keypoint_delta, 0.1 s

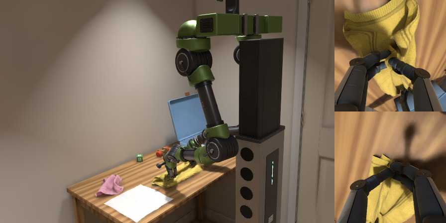R 111 753 1724, -20 96 19, 95 24 -21, 0, tips 0 -4 140, 12 9 145, -12 9 144. L -20 741 1522, -3 93 36, -44 -34 83, 0, tips 0 4 141, 12 -9 144, -12 -8 144. Base. Camera 782, -1 24 97, 100 5 0

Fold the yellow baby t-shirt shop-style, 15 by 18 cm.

R504498499478495504521506495t500482505i500512502m500512502 L502498497490493517509508481t500518505i500488502m500487503
